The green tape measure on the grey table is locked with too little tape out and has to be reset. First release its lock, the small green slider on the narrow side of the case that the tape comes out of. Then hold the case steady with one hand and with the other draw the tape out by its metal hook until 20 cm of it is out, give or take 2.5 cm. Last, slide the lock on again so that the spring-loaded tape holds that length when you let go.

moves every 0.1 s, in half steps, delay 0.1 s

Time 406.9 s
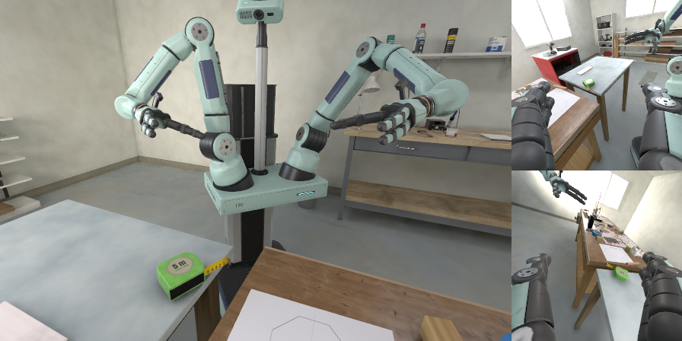C521 R441537435577522440446473420152t500408677i515590678m485590678e449461497 L566527402408525472472507596152t500592677i515409678m485409678e609474501

hold
R501502493502500501500t500504500i500497500m500497500 L496500499498500499500t500496500i500504500m500504500
R501504483504500501500t500507500i500493500m500493500 L493502496495502496500t500493500i500508500m500508500
R503506463509500502500t500510500i500490500m500490500 L485504493491502495500t500490500i500510500m500510500
R504510443513498503500t500510500i500490500m500490500 L478508489485502493500t500490500i500510500m500510500
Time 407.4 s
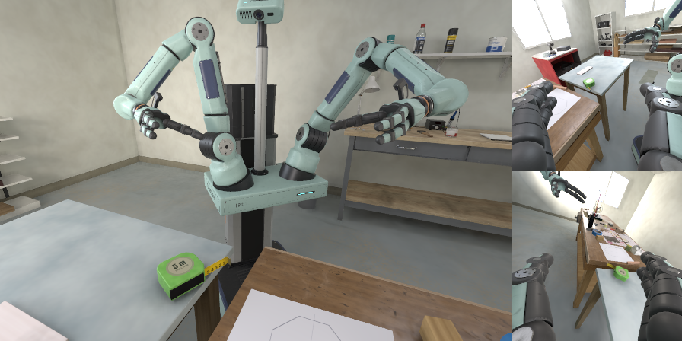C521 R441537432577524441446474420149t500414677i515585679m485585679e449461497 L565527402408526472473510596148t500587677i515416678m485416678e609474501

R505516423517498504500t500504501i500501500m500501500 L469510487481504489500t500491500i500510500m500510500
R507520409522498505500t500507502i500495501m500495501 L462512483476506485500t500493500i500510500m500510500
R507524399522498508500t500496499i500499499m500499499 L454514480473508482500t500494500i500511500m500511500
R510526396522498511500t500499498i500497499m500497499 L450516479469508481500t500494500i500511500m500511500
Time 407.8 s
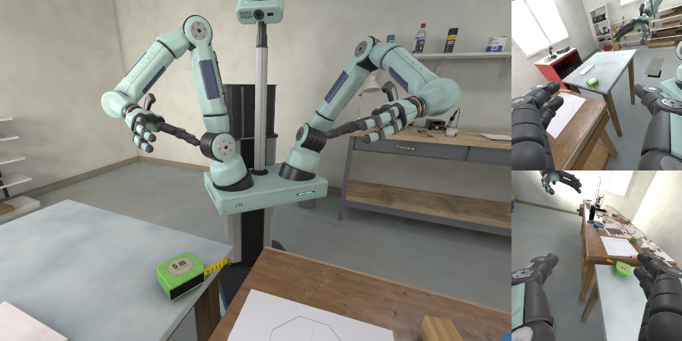C521 R442541416578534447449484415134t500422678i515579679m485579679e447461491 L558529399409530471478526594125t500575677i515428678m485428678e607474500

R510528396524498512500t500501498i500498499m500498499 L450518479467508480500t500493500i500511500m500511500
R513528395524496515500t500504500i500497500m500497500e475508455 L450518479468510478500t500493500i500511500m500511500
R517530396523496519500t500510502i500492501m500492501e471510454 L451518477468510478500t500492500i500511500m500511500
R520534399522494524500t500522503i500482502m500482502 L451518477467510477500t500492500i500511500m500511500
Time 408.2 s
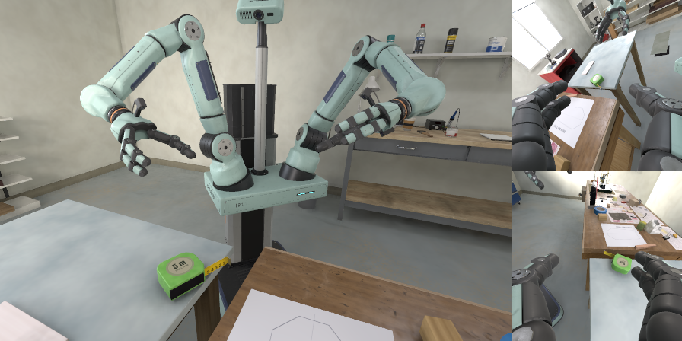C521 R445547395576549457454494411130t500423677i515575678m485575678e440463481 L548533394412536470490549586103t500567677i515442678m485442678e604474497

R523534402521494528500t500499500i500499500m500499500 L452520480468512478500t500491500i500511500m500511500
R526538404520494532500t500493498i500506499m500506499 L452520480468512478500t500491500i500505500m500505500
R532538409519494537500 L454520480468512478500t500491500i500505500m500505500
R534538416516492540500i500505499m500505499 L456518481470512480500t500491500
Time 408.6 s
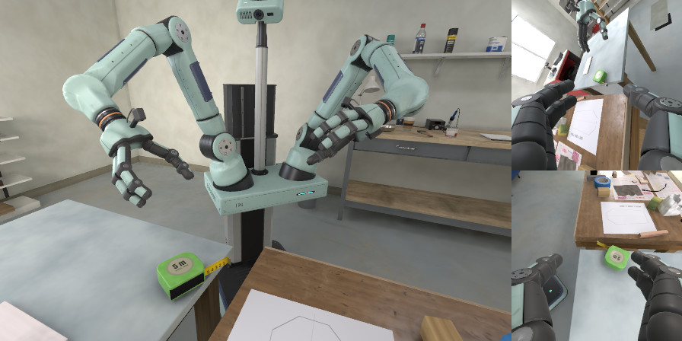C521 R450556375566569471460500408123t500426677i515572679m485572679e432466471 L538538389415542468507568573082t500557677i515452678m485452678e601474494

R535536425513494540500 L457518482471512481500t500497500i500501500m500501500
R534536435510494540500 L460518482474512481500t500494499i500507499m500507499
R535534443510496540500 L463518485474512481500t500499500i500501500m500501500
R534534450510496540500 L466516487476512482500t500499500
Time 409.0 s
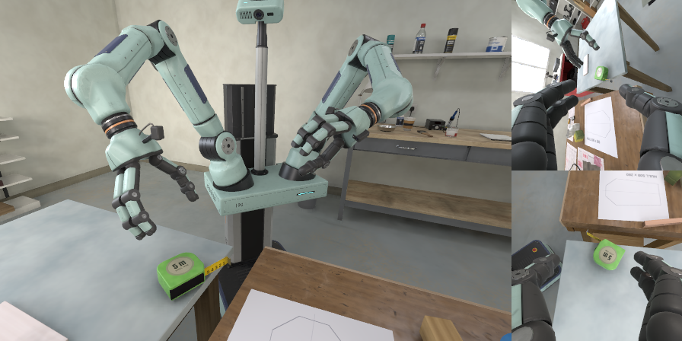C521 R457564361546587482465499406128t500424676i515574678m485574678e425472458 L529541385419548467523579557071t500550677i515456678m485456678e598474490

R534534453509496539500 L469516487479512485500t500498500
R533534457507496538500 L473514488482510484500
R530530465507498535500 L477512491485508487500i500499500m500499500
R523522475505498528500 L482508493488506490500
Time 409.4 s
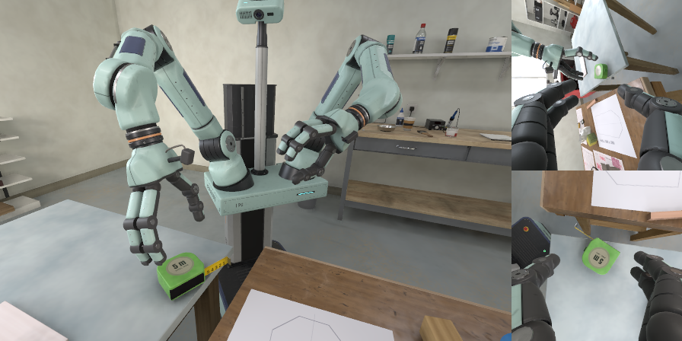C521 R463571352523597489469497405128t500424676i515574678m485574678e425479444 L523545383422552466537583542070t500548677i515455678m485455678e596475487

R514514483502500520500 L488506495492504494500
R506508492501500511500e504510483 L493502499494502498500
L497500500
R500500500 L501500498500500500500
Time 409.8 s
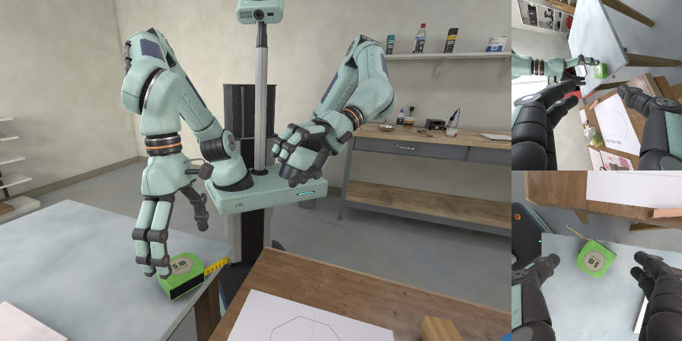C521 R466574349511599491470495405128t500424676i515574678m485574678e429482435 L521546382423553465541584536070t500547677i515455678m485455678e594475486

hold
hold
R499512502t500504500i500497500m500497500 L494504498495502496500
R499526502t500508500i500494500m500494500 L487508494491506492500
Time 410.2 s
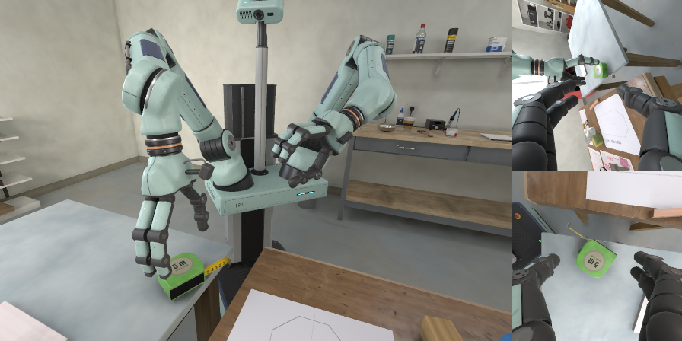C521 R466574349511599491470495405128t500424676i515574678m485574678e428482435 L521546381423553465541583536070t500547677i515455678m485455678e594475485

R497546503t500510500i500491500m500491500 L474514491483512486500
R499558502t500510500i500489500m500489500 L465520486477516481500e476504479
R502562501500502500500t500507500i500488500m500488500 L456528481471522475500e468506473
R501558498t500505500i500488500m500488500 L450532479466524472500
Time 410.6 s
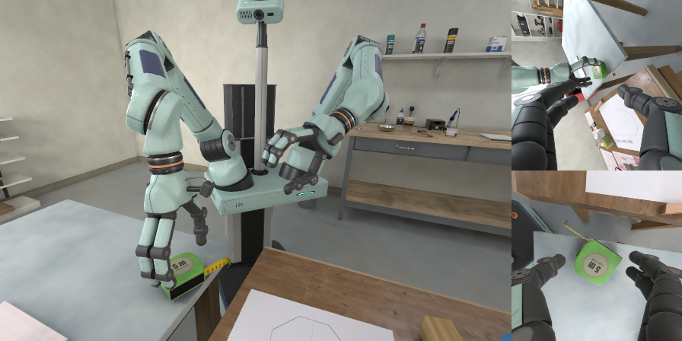C521 R466584349510599491469495405106t500435676i515564678m485564678e427484433 L515550379426557465554582521070t500547677i515455678m485455678e592476483

R501542498t500505500i500488500m500488500 L454530480468524473500
R503528500t500506500i500489500m500489500 L463524485473520477500
R502512501t500508500i500489500m500501500 L474516491480514483500
Rt500508500i500495500m500503500 L484510494488510490500
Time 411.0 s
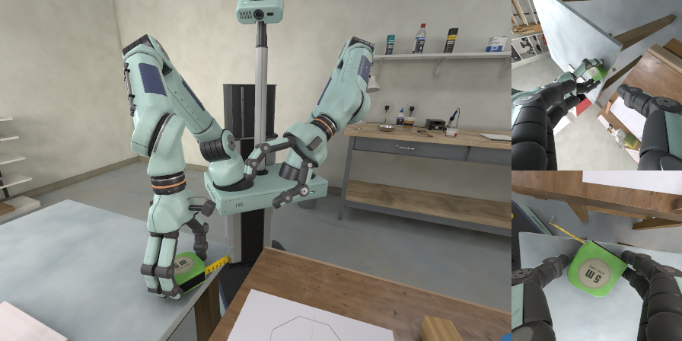C521 R466592349510599491469495405087t500441676i515550678m485552678e427487430 L507556375431563464569572494070t500547677i515455678m485455678e585478477

Rt500497500i500499500m500499500 L491506498494504495500
Rt500507500i500493499m500486499
Rt500520498i500483497m500475497 L500500500
Rt500533495i500476496m500473496 L501498498500500500500
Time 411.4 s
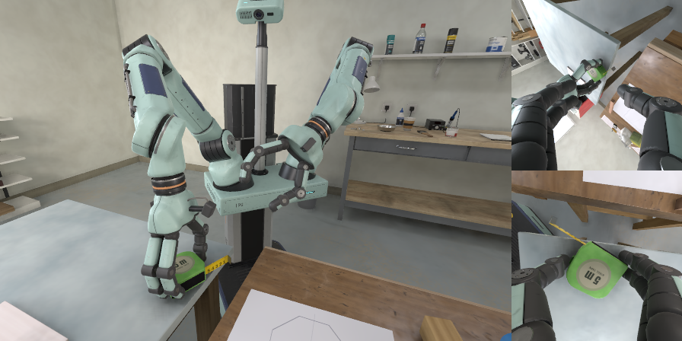C521 R466592349510599491469495405083t500443677i515545678m485552678e427487430 L505557374433564464571569490070t500547677i515455678m485455678e584479475

Ri500480496
Rt500535493i500478496m500470495
Rt500533493m500467494
Rt500531494i500484497m500468495 Lt500480500i500478499m500478499
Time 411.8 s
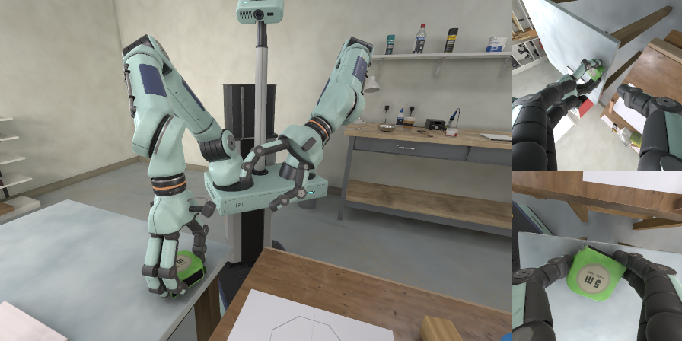C521 R466592349510599491469495405073t500448676i515536677m485550678e427487430 L505557374433564464571569489070t500547677i515455678m485455678e584479475

Rt500529495i500486498m500469495 Lt500484502
Rt500528495i500487498m500470495 Lt500484502i500481499m500481499
Rt500527496i500488498m500471496 Lt500483500i500490500m500490500
Lt500481498
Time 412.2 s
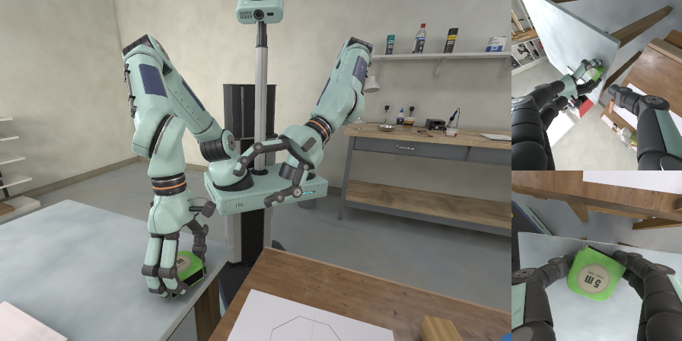C521 R466592349510599491469495405073t500448676i515536677m485550678e427487430 L505557374432564464571569490074t500530679i515434678m485434678e584479475

Rt500526496m500472496 Lt500485498i500497500m500497500
Ri500489498
Rt500525496
hold
hold
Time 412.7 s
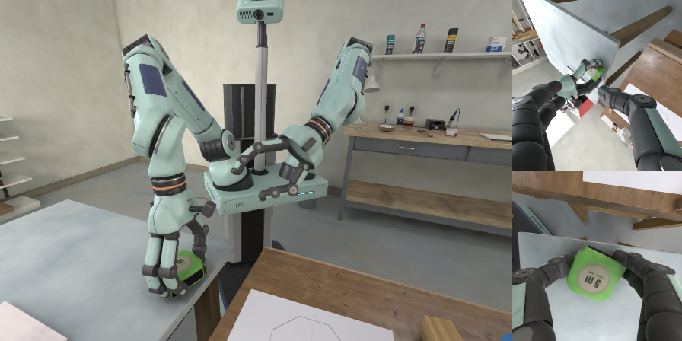C521 R466592349510599491469495405073t500448676i515537677m485551678e427487430 L505557374432564464571569490060t500512677i515430678m485430678e584479475

R500496500500498500500 L497502500497502497500
R498494499500496500500 L493506499494506495500
R497490497500492500500 L485512496491510489500
R497490497500486500500 L481516492488512487500
R494490498500478500500 L473520488483518483500
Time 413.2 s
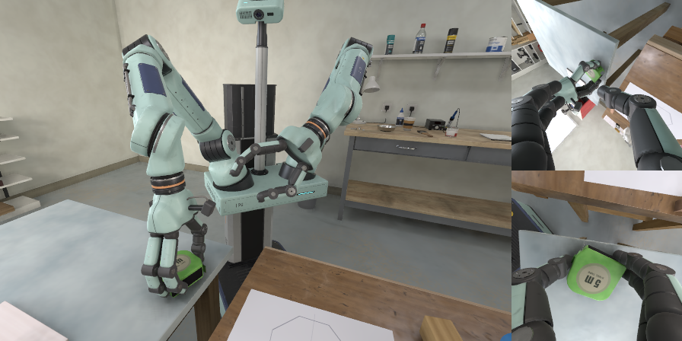C521 R466591349511599491472495404073t500448676i515537677m485551678e427487430 L504558374434565464574566484060t500512677i515430678m485430678e582479474

R491492495500472500500 L469524487478522479500
R491492492500468500500 L466528484475524477500
R490494494502466501500 L465530486475524474500
R490498494502464501500 L466530487477526475500
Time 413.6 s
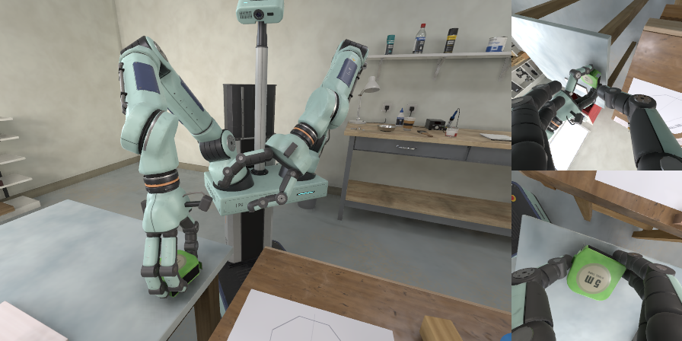C521 R464590348512599493490494401073t500448676i515537677m485551678e425488429 L498563371438570464578551464060t500512677i515430678m485430678e577481470

R490498494500464500500 L466530487477528475500
R490500494500464500500 L470534485477528475500
R490500494500466500500 L469532487478528473500
R490502494500468500500e486518488 L471532488479526475500
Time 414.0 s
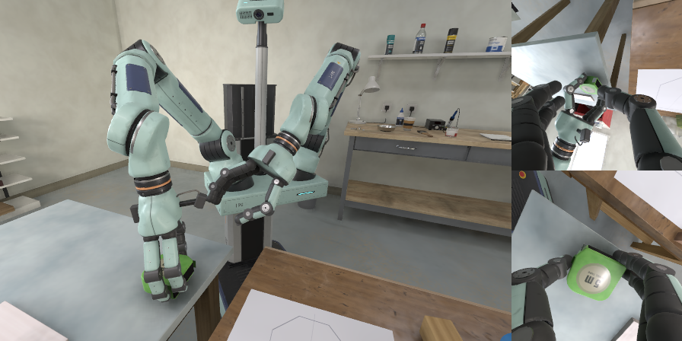C521 R462590346513599497516495401073t500448676i515537677m485551678e424491427 L491570368444574464576529442060t500512677i515430678m485430678e569484465

R491504492500470500500 L472530490481526476500
R493506496500476500500 L477526491483522480500
R495506496498482499500 L484520491487518484500
R498504499498490499500 L488514495491512489500
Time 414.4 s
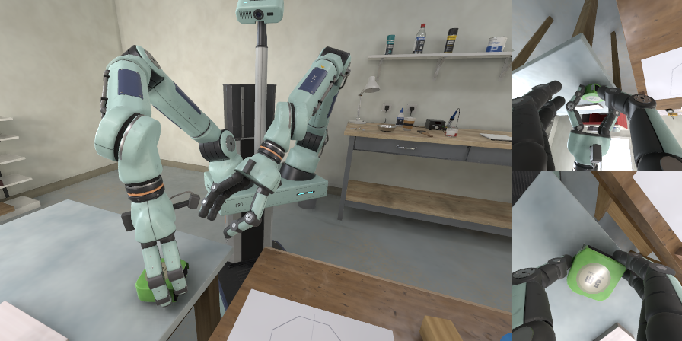C521 R460591345514599500537495407073t500448676i515537677m485551678e422494424 L485576365451579463567507426060t500512677i515430678m485430678e561488462

R500504500500494500500 L491508498495508493500
L497504500498504496500
hold
hold
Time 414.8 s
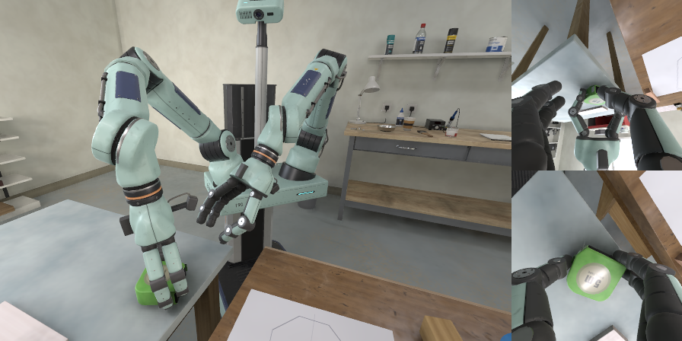C521 R460592345514599500542494409073t500448676i515537677m485551678e421495424 L483579364453580463562500421060t500512677i515430678m485430678e558489461

hold
R500500500t500519498i500492499m500479498 L498500499
Rt500507500i500497500m500493500 L497502497
Rt500499500i500501500m500501500 L495504496
L495504496
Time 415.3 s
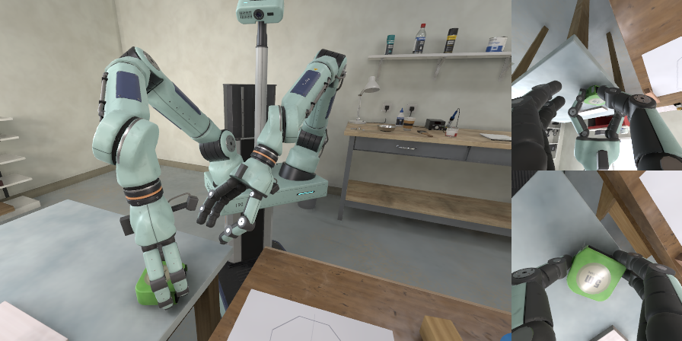C521 R460592345514599500542494409074t500448676i515537678m485551678e421495424 L483579364453580463562500422060t500512677i515430678m485430678e558489461

Ri500501500 L494506495e490506497
Rt500499500i500501500m500501500 L491508492e488508495
R501500498t500498500i500504500m500502500 L489510491500502500500e488510492
Rt500494500i500511500m500506500 L488510490
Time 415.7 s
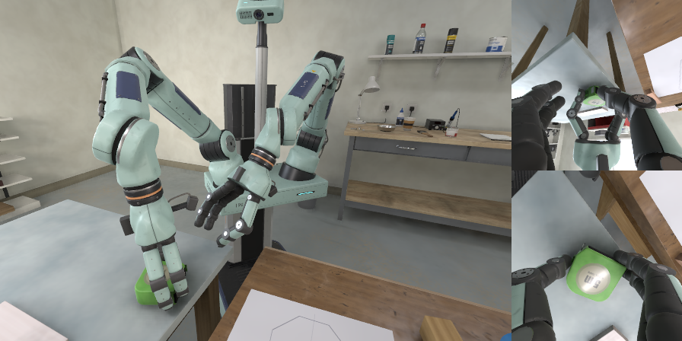C521 R459592345514599500542494409078t500445676i515538678m485553678e421495424 L482580363453580463562500422060t500512677i515430678m485430678e556491459

R501500498500502500500t500490500i500518500m500509500 L486514488
R498500496500506500500t500489500i500520500m500510500 L486516488
R494500495500518500500t500494500m500506500 L485514487
R487500494503530500500t500499500i500508500m500502500 L485514487499502502500
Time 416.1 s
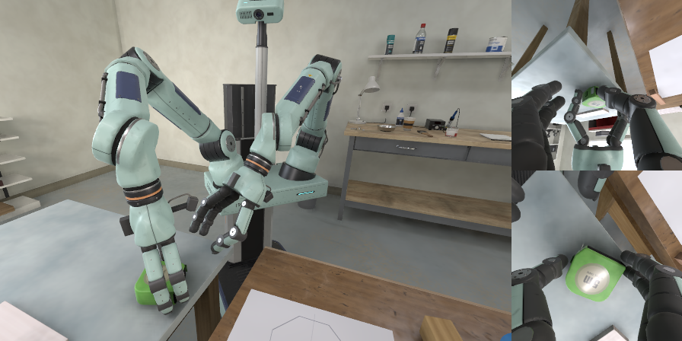C521 R459592344514599500540494408099t500436676i515554678m485561678e422495423 L479583361453580464561500421060t500512677i515430678m485430678e554494457

R481500494503542500500t500502500m500499500 L486514488
R480500496503550500500t500503500 L489512488
R482500500503554500500 L489510491
R482498503504556498500m500499500 L491508492
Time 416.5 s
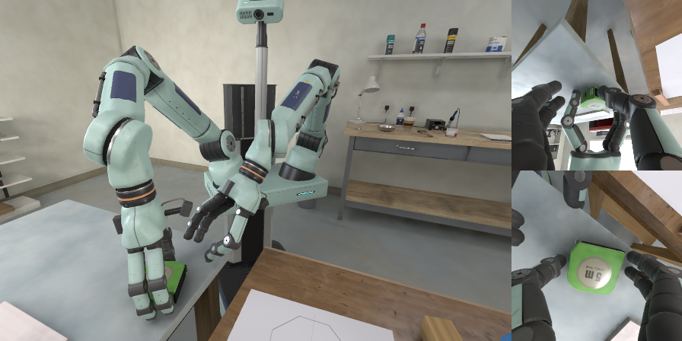C521 R456592343514599498513496401104t500436676i515562678m485563678e422494424 L476586358452580464561500420060t500512677i515430678m485430678e552497454

R486498507504554498500 L492508494
R489500509504552501500 L494506495
R494498508503540500500 L495502496
R498498506502528501500 L497500497
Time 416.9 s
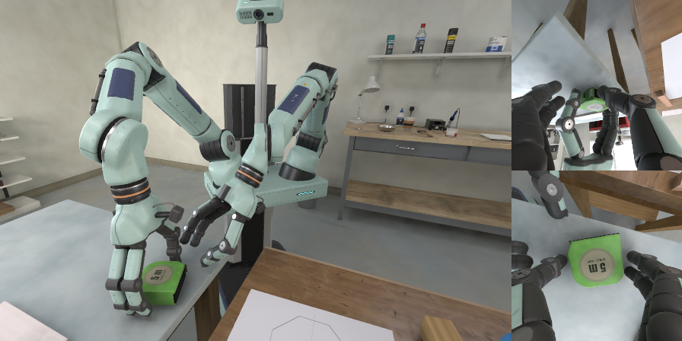C521 R453592344513599496474499403103t500437676i515562678m485562678e423491427 L474588357452580464560500420060t500512677i515430678m485430678e550500453

R497500503500514500500
hold
R499498502500500500500
hold
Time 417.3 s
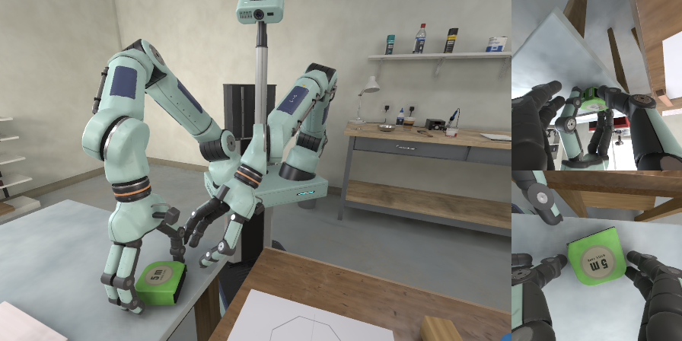C521 R453592345513599494462500408103t500437676i515562678m485562678e423490428 L474588356452580464561500420060t500512677i515430678m485430678e550500453

hold
Rt500503500i500496500m500497500 L496504499
R500498503500502500500t500506500i500493500m500493500 L488508498500502500500
Rt500509500i500489500m500490500 L481514497
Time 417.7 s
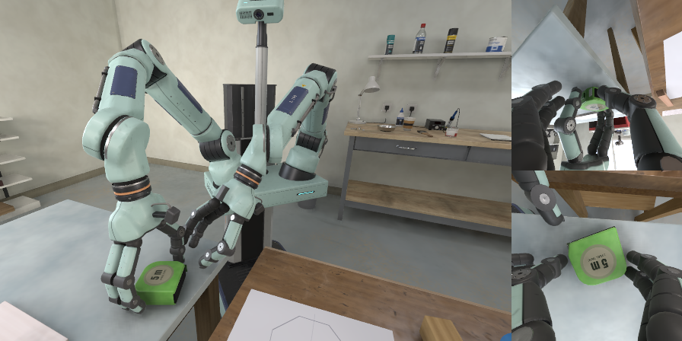C521 R453592345513599495462500408100t500438676i515560678m485561678e423490428 L473588356452580464560500420060t500512677i515430678m485430678e549500452

Rt500510500i500495500m500489500 L477516496
Ri500495500m500495500 L478514495
Rt500495500i500499500m500499500 L484512497
Rt500497500i500496500m500498500
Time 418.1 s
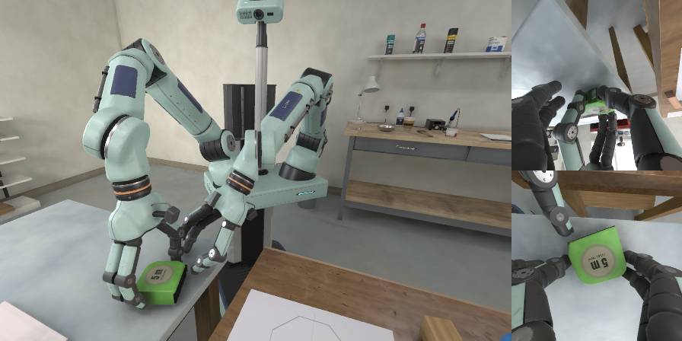C521 R452592345513599494461500408086t500445676i515554678m485553678e423490429 L469591355452580464560501420060t500512677i515430678m485430678e546503451

Rt500501500i500494500m500495500 L498500499
Rt500505500i500494500m500494500
hold
Rt500509500i500492500m500493500
L499500502498502499500t500497500i500504500m500504500
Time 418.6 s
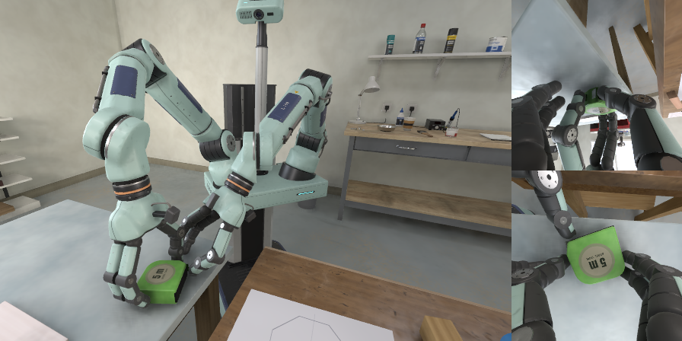C521 R453592345513599494461500408085t500443676i515550678m485551678e423490429 L468592355452580464560500420060t500512677i515430678m485430678e546504450

L495500503498506499500t500496500i500506500m500506500
Rm500493499 L492500506
L495500509500504500500t500499500i500506500m500506500
L493500515t500500499i500506500m500506500
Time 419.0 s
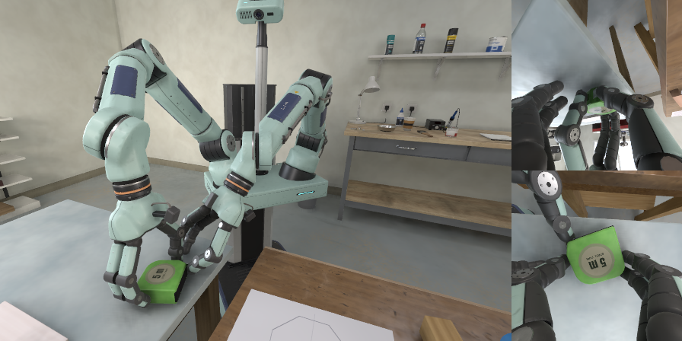C521 R452592345513599494461500408083t500444677i515550678m485550678e423490429 L468592356451580465558500418053t500510677i515434678m485435678e546504450

L493500518i500506500m500506500
L492500522i500506500m500506500
L489502525t500499500i500506500m500506500
L490502528t500499500i500506500m500506500
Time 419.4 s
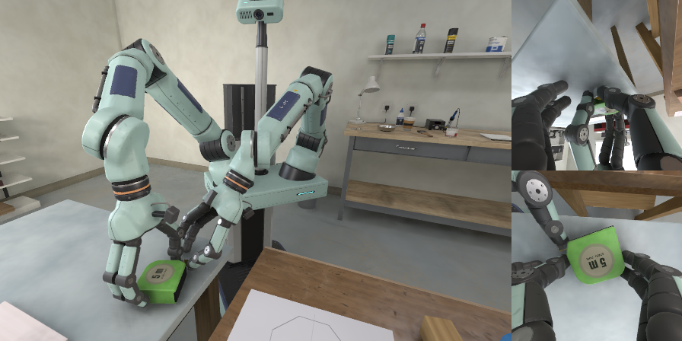C521 R452592345513599495461500408083t500444677i515550678m485550678e423490429 L466592359451580465557500418047t500511676i515442678m485442678e546503451

L495500530t500501500i500506500m500506500
L500500531t500501500i500506501m500506501
L501502533t500500499i500505501m500505501
L501502533t500499499i500505500m500505500
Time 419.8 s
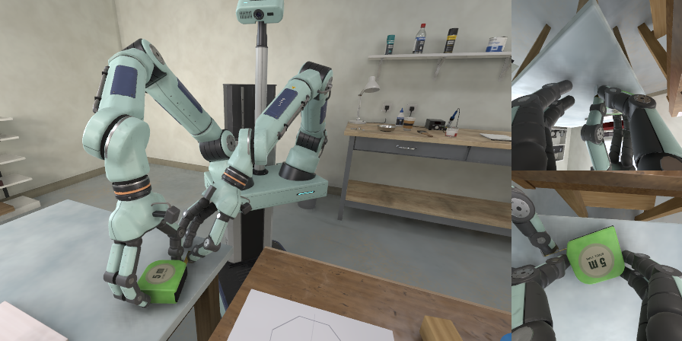C521 R452592345513599495461500408083t500444677i515550678m485550678e423490429 L465592365451580465557500418041t500513677i515450678m485449678e546499454

L501502533t500499500i500505500m500505500
L500502531t500500501i500505500m500505499
L500500531t500501500i500505501m500505500
L501502530t500500499i500505501m500505500
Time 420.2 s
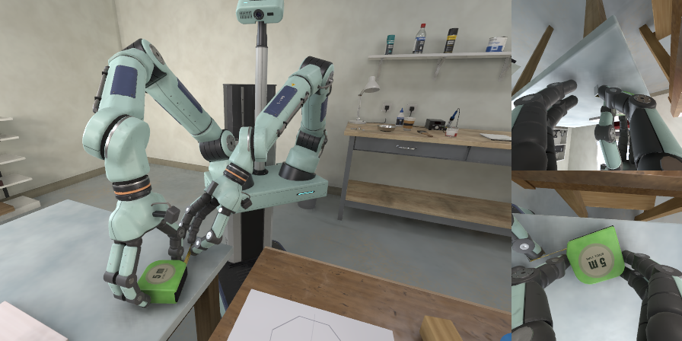C521 R452592345513599495461500408083t500444677i515550678m485550678e423490429 L465592372450580465557500418035t500513677i515458678m485455678e548495457

L501502530t500499499i500505500m500505500
L503502531t500499500i500505500m500505500
L501502533i500505500m500505500
L500502531m500505500
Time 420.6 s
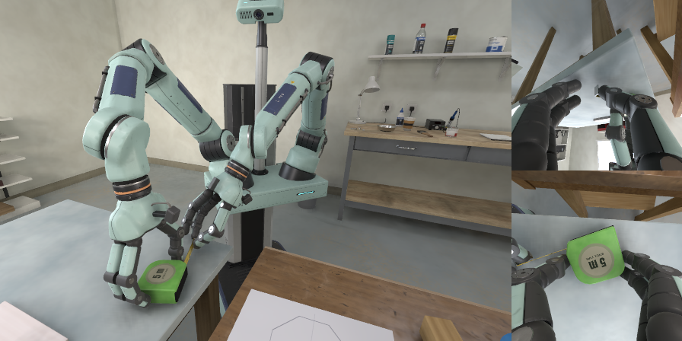C521 R453592345513599495461500408083t500444677i515550678m485550678e423490429 L465592378451580465557500418028t500514677i515465677m485460678e549491460

L501500530i500504501m500505500
L501500530i500504501m500505500
L503500531i500504501m500505500
L501500530t500500499i500505500m500505500
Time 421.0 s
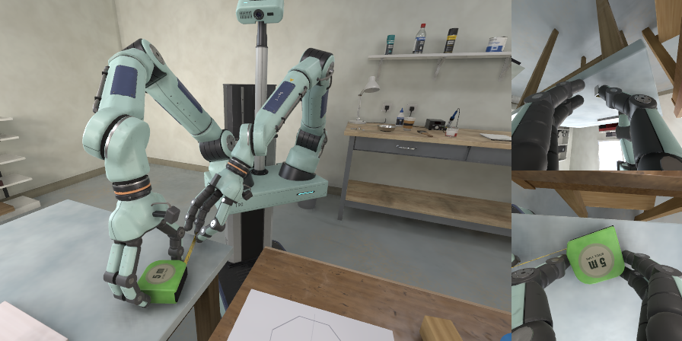C521 R453592345513599494461500408083t500444677i515550678m485550678e423490429 L465592384451580465557500418023t500514677i515471678m485466678e549488464

L501500530i500506500m500505500
L501500530i500506500m500505500
L501500533i500505500m500505500
L500498531i500506500m500505500
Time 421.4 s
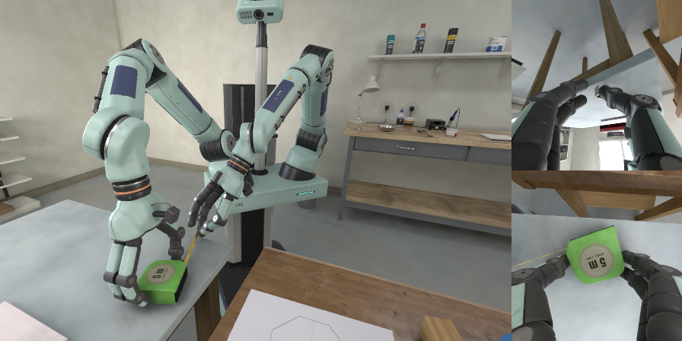C521 R453592345513599495461500408083t500444677i515549678m485549678e423490429 L466592390451580465557500418017t500515677i515477678m485472678e550485467

L500498531i500506500m500505500
L501500530t500499500i500505500m500505500
L501500530t500499500i500506500m500505500
L501500530t500499500i500506500m500505500
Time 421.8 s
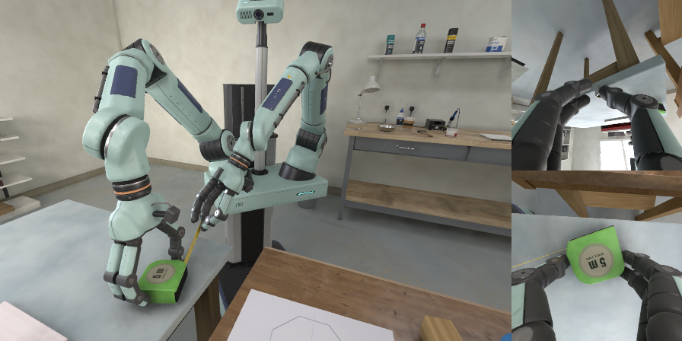C521 R453592345513599495461500408083t500444677i515549678m485549678e423490429 L466592397451580465557500418012t500515677i515484678m485477678e550482470

L501500530t500499500i500506500m500505500
L502500528t500500499i500506500m500505500
L501500524i500505500m500505500
L500500516m500505500
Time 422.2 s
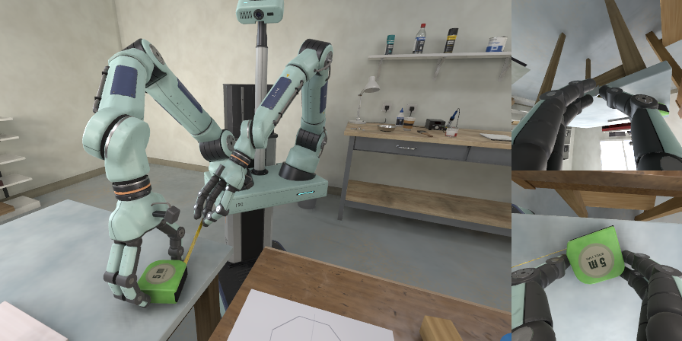C521 R453592345513599495461500408083t500444677i515549678m485549678e423490429 L466592403451580465557500418006t500515677i515490679m485483678e550480473

Lm500505500
Lt500501500m500505500
Lm500505500
Lm500505500
